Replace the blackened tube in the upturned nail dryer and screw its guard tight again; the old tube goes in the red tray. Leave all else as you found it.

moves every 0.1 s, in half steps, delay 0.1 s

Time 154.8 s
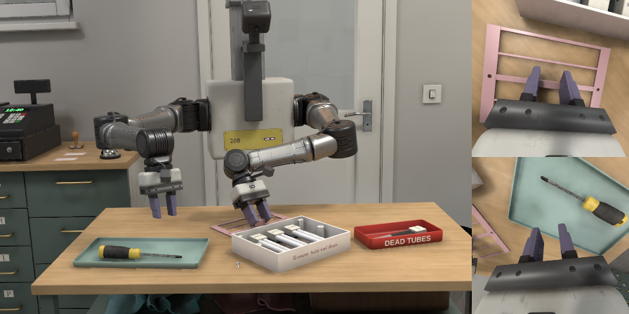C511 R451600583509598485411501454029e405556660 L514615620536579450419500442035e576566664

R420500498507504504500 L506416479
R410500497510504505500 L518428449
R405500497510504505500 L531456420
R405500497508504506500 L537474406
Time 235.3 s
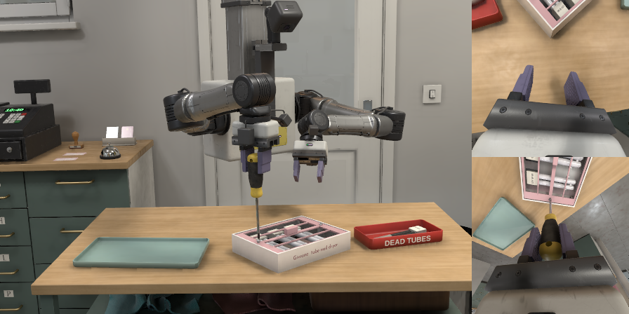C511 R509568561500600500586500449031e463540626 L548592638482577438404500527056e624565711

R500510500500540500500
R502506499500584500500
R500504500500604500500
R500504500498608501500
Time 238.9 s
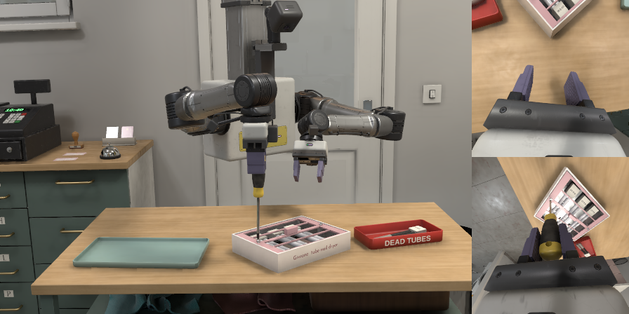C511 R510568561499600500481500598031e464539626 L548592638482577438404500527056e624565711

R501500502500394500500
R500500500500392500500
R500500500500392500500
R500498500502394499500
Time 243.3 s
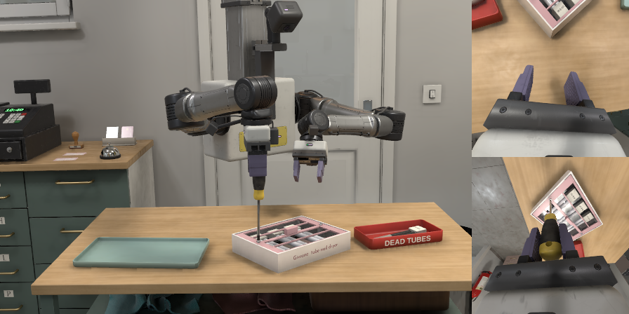C511 R510569561500600501525499597031e464540626 L548592638482577438404500527056e624565711

R499504498498602501500
R500504500498564501500
hold
R498504499499504498500
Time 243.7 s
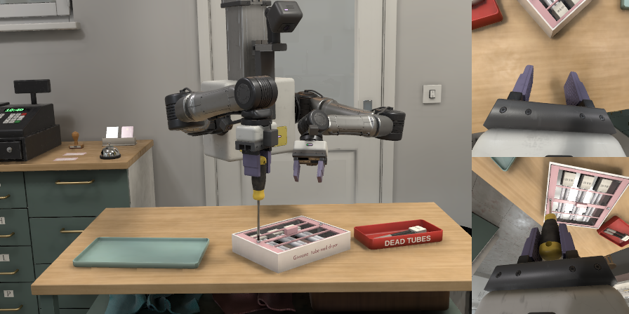C511 R510569561499600500559500581031e464540626 L548592638482577438404500527056e624565711

R498504499499502498500
hold
hold
R500496500
R500490500500494500500
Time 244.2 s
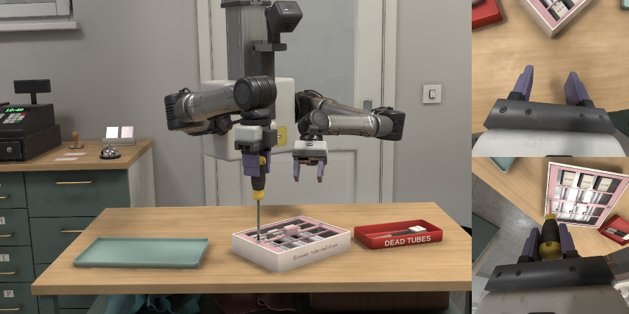C511 R510569561500600500560500580031e464540626 L548592638482577438404500527056e624565711

R500490500500456500500
R502496499500416500500
R500500500500398500500
R500500500500392500500
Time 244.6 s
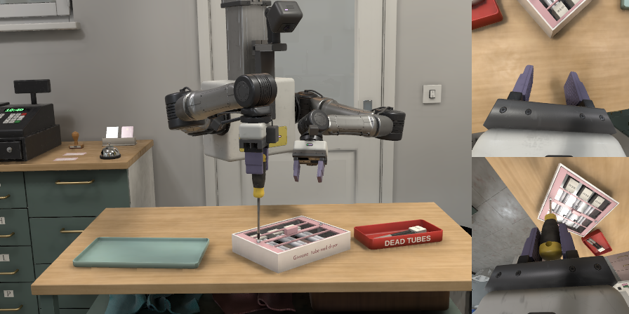C511 R510568561500600500512500599031e464539626 L548592638482577438404500527056e624565711

R500500500500392500500
R500500500500394500500
R500500500500394500500
R500500500500394500500
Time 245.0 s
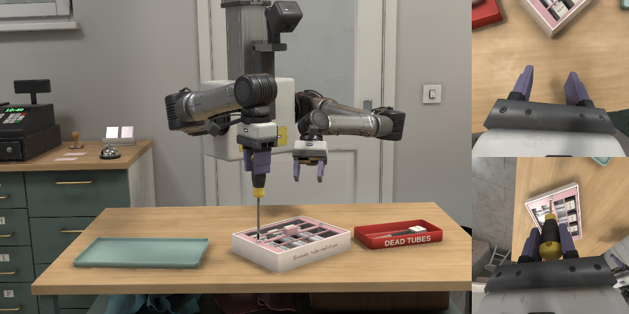C511 R510568561500600500437500577031e464539626 L548592638482577438404500527056e624565711

R501500502500392500500
R501498502500392500500
R498498501500394500500
R500500500500394500500
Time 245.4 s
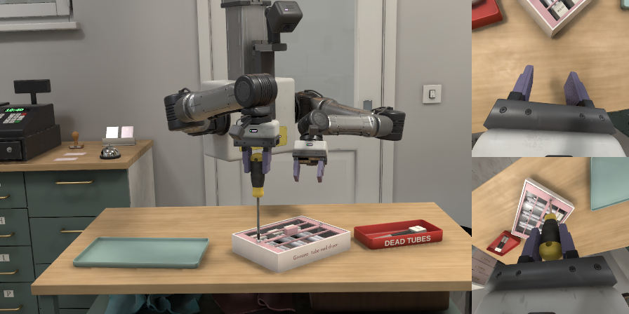C511 R510568561499600500400499498031e464540626 L548592638482577438404500527056e624565711

R500500500502392499500
R500498500502394499500
R500498500499392498500e498496499
R499500498499392498500
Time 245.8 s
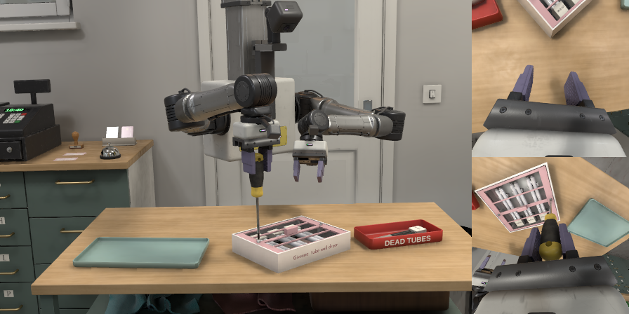C511 R510568561500600500426500433031e464540626 L548592638482577438404500527056e624565711

R498500499500394500500
R500500500500394500500
R500500500500394500500
R500500500500394500500
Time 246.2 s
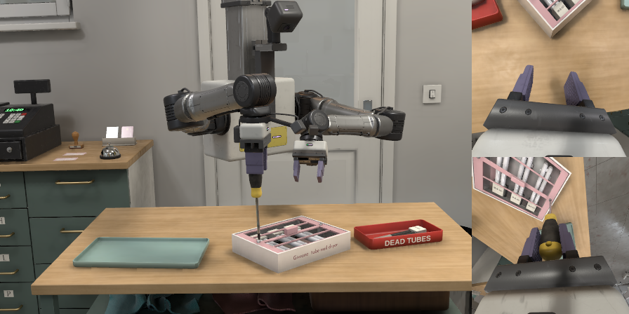C511 R510568561500600500496500400031e463540626 L548592638482577438404500527056e624565711

R500498500500392500500
R499498498500392500500
R499500498500394500500
R500502500500402500500
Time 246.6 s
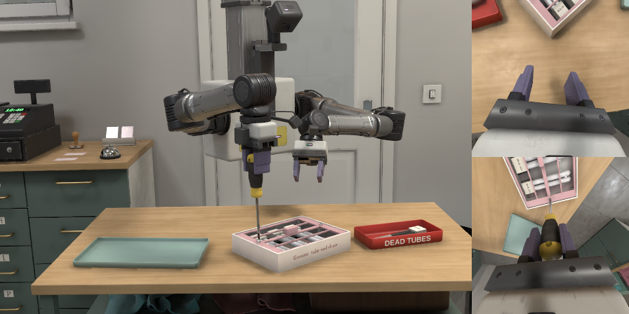C511 R510568561500600500576500435031e464540626 L548592638482577438404500527056e624565711

R500506500500438500500
R500512500500484500500
R500510500500540500500
R500506500500586500500
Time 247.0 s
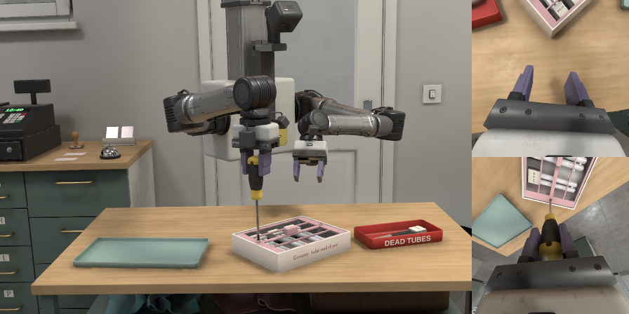C511 R509569561500600501574501432031e463541626 L548592638482577438404500527056e624565711

R500504500500606500500
R502504501498608501500e496496501
R502504501498608501500
R500504500498608501500
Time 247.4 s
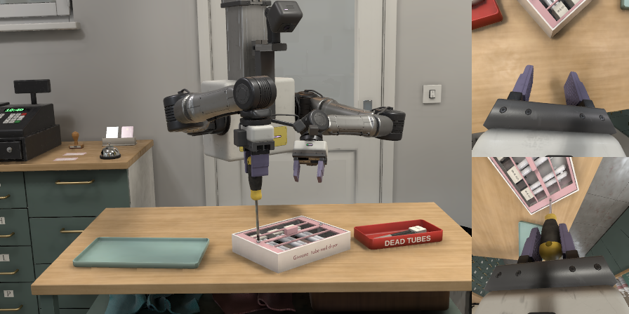C511 R509569561499600501503501400031e463540626 L548592638482577438404500527056e624565711

R502504499498610501500
R502504499498610501500
R502504499498608499500
R500504500498608499500
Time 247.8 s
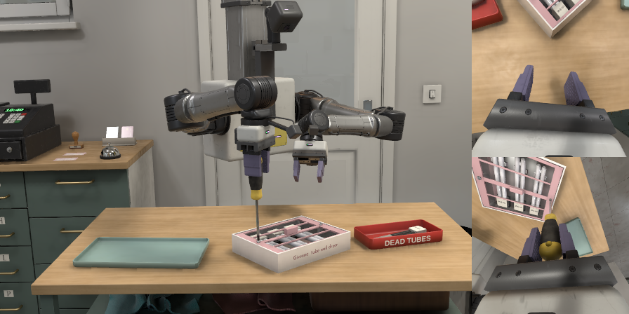C511 R510569561499600501438500422031e463540626 L548592638482577438404500527056e624565711

R502504499498610499500
R502504499498610501500
R502504499498610501500
R501504498498610501500
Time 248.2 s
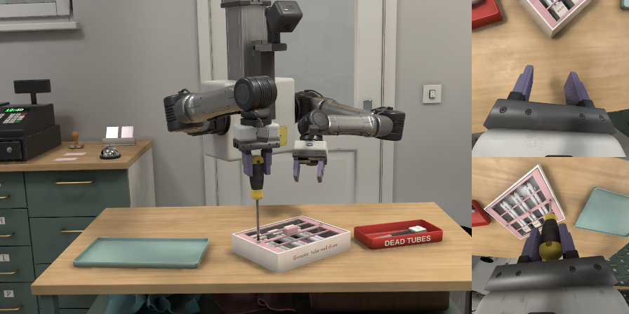C511 R510569561499600501400499491031e463540626 L548592638482577438404500527056e624565711

R501504498498610501500
R499504498498608501500e498496501
R499504498498608499500
R499504498498610499500
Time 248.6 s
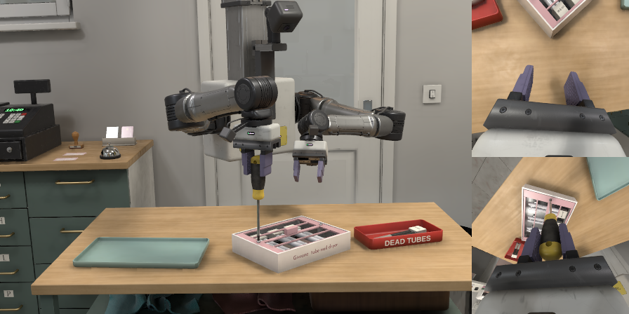C511 R510569561500600501424499565031e464540626 L548592638482577438404500527056e624565711

R499504498498610501500
R501504498498610501500
R499504498498610501500
R499504498498608501500
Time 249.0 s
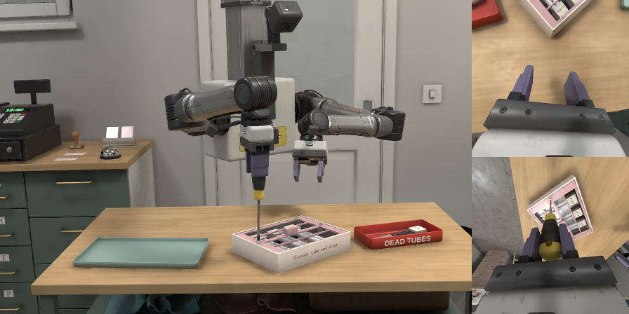C511 R510569561500600501495499600031e464540626 L548592638482577438404500527056e624565711

R499504498498608501500
R500504500498602501500
R500504500498564501500
R499504498500524500500
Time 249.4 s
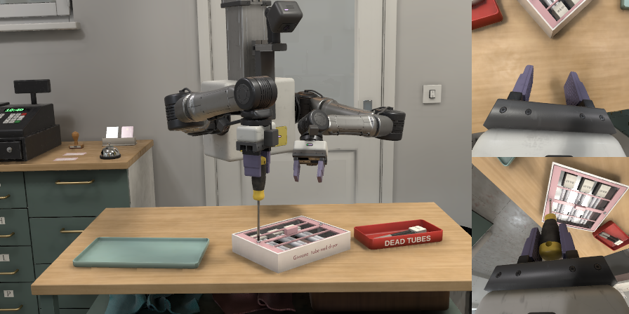C511 R510569561499600500558500582031e464540626 L548592638482577438404500527056e624565711

hold
hold
R500496500
R500490500498494499500
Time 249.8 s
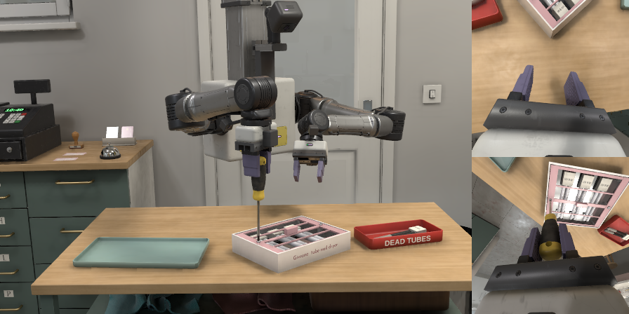C511 R510569560500600501559500580031e464540626 L548592638482577438404500527056e624565711

R500490500498456499500
R500496500500416500500
R500500500500398500500
R501500502500394500500
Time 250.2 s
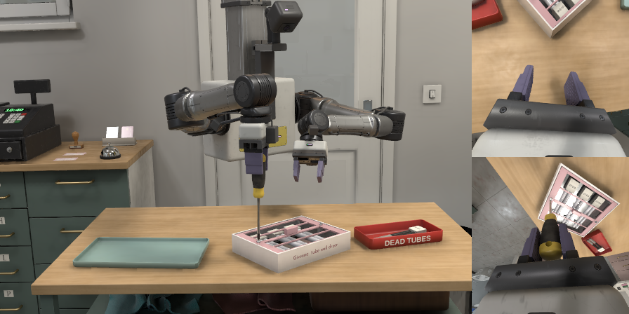C511 R510568561500600500511500599031e464539626 L548592638482577438404500527056e624565711

R500500500500394500500
R500500500500392500500
R500500500500392500500
R501500502500394500500
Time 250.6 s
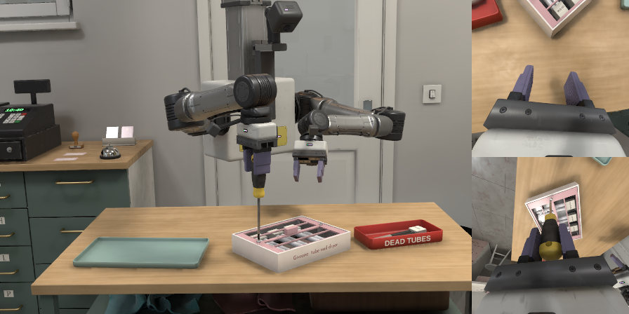C511 R510568561500600500436500577031e464540626 L548592638482577438404500527056e624565711

R501500502500394500500
R500498500500394500500
R500498500500394500500
R500498500500392500500e499492502
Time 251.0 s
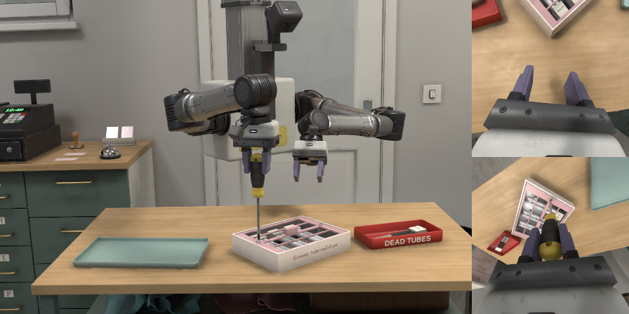C511 R510568561500600500400500497031e464540626 L548592638482577438404500527056e624565711

R498500501500392500500
R498500501500394500500
R500500500500394500500
R500498500500394500500
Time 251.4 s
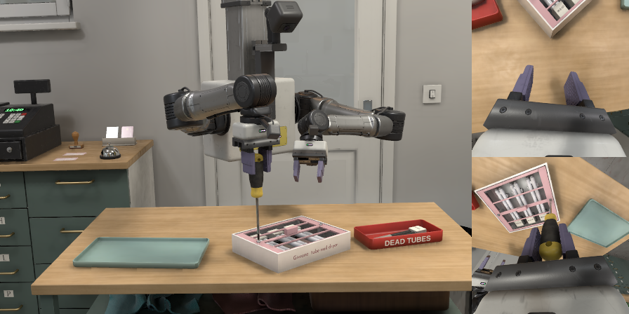C511 R510568561500600500425500433031e463539626 L548592638482577438404500527056e624565711

R500500500500392500500
R499500498500394500500
R499500498500394500500
R500500500500394500500
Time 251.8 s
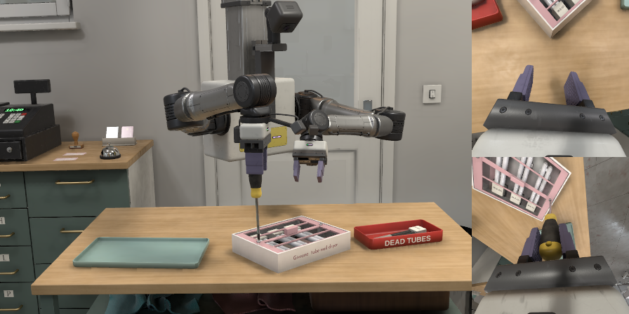C511 R510568561500600500506500400031e463539626 L548592638482577438404500527056e624565711

R500500500500392500500
R500500500502392499500
R499498498502394499500
R499500498500402500500
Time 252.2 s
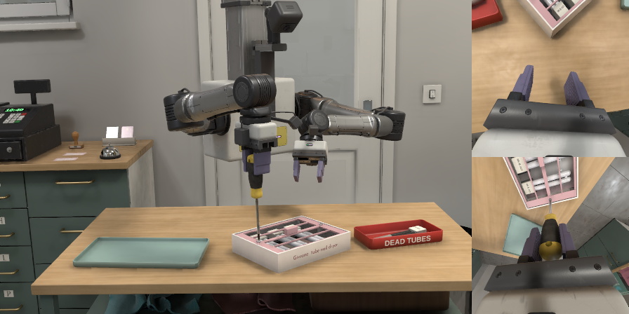C511 R509568561500600501569500428031e464540626 L548592638482577438404500527056e624565711

R500506500498438501500
R500512500500484500500
R500510500500540500500
R502506499500584500500
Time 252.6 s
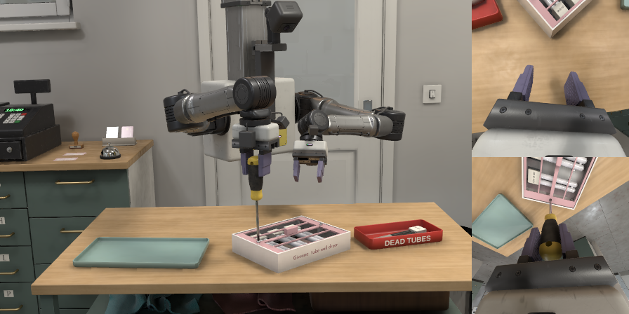C511 R509569561500600501579501439031e463541626 L548592638482577438404500527056e624565711

R500504500498604501500
R501504502498608501500
R500504500498610499500
R500504500499610498500
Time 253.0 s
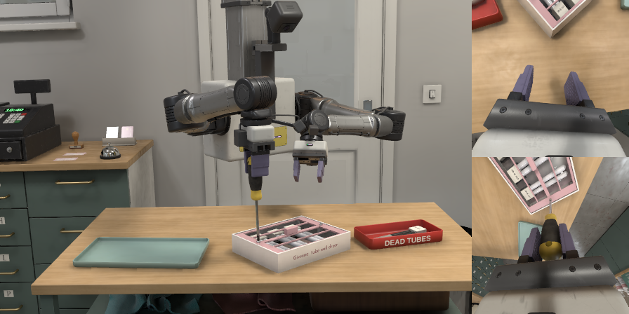C511 R509569561500600501503501400031e463541626 L548593638482577438404500527056e624565711

R502504499500608500500
R502504499498610501500e496494501
R502504501498610501500
R500504500498610499500
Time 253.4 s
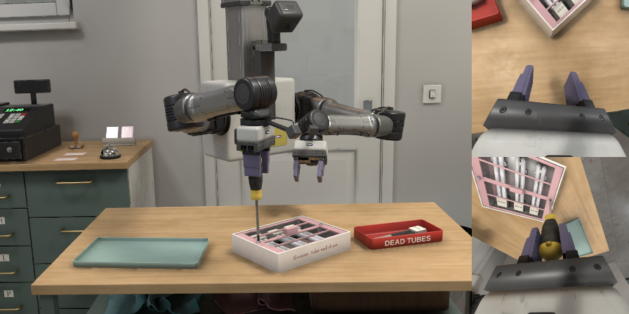C511 R510570561499600501429500429031e463540626 L548592638482577438404500527056e624565711

R502504499498608501500
R502504499498608501500
R502504499498608501500
R501504498498608499500
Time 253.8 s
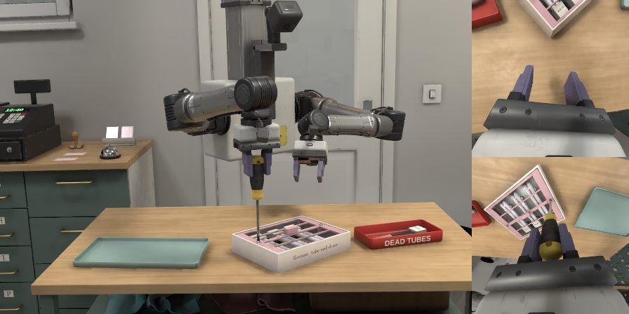C511 R510570561499600501400500492031e463540626 L548592638482577438404500527056e624565711

R501504498498608501500
R501504498498608501500
R499504498498608501500
R499504498498608499500
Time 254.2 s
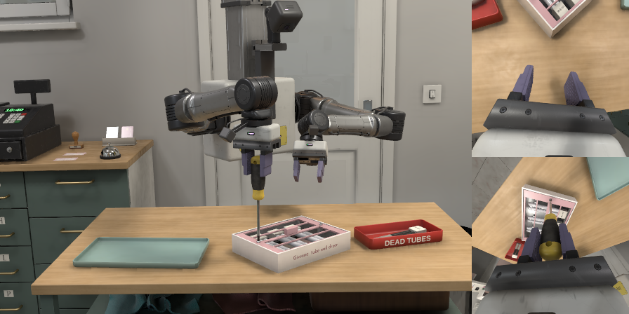C511 R510570561500600501432499573031e464540626 L548592638482577438404500527056e624565711

R499504498498608501500
R499504498498608501500
R499504498498610501500
R499504498498610501500
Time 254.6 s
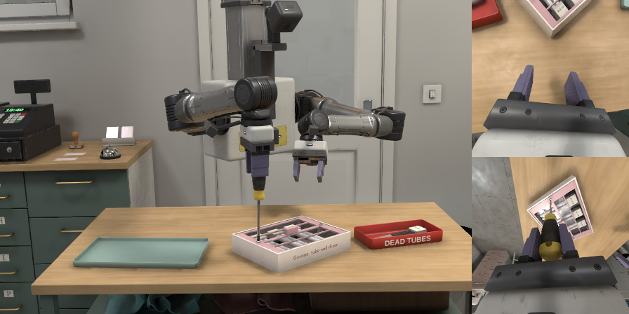C511 R510570561500600501495499600031e464540626 L548592638482577438404500527056e624565711

R500504500498610501500
R500504500498600501500e496492501
R499504498498562501500
R500504500500524500500
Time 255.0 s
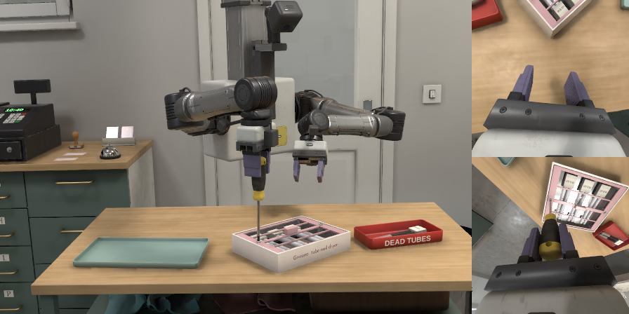C511 R510570561499600501558500581031e464539626 L548593638482577438404500527056e624565711

R500504500
hold
hold
R500496500
R500490500499494498500
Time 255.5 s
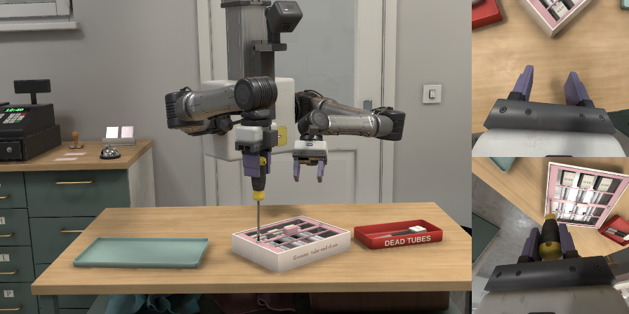C511 R510569561499600501560500580031e464539626 L548592638482577438404500527056e624565711

R500490500499456498500
R500496500500414500500
R500498500498396501500
R500500500500394500500
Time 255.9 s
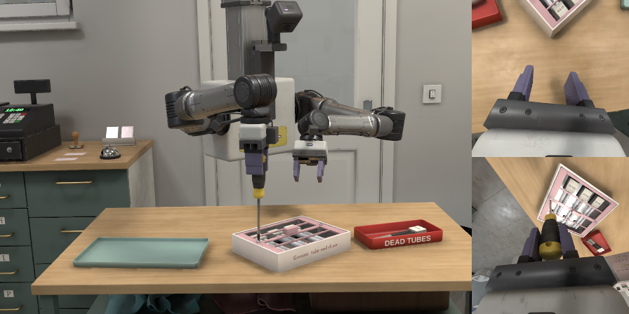C511 R510568561500600500511500599031e464539626 L548592638482577438404500527056e624565711

R500500500500394500500
R500500500500394500500
R500498500500392500500
R500500500500394500500
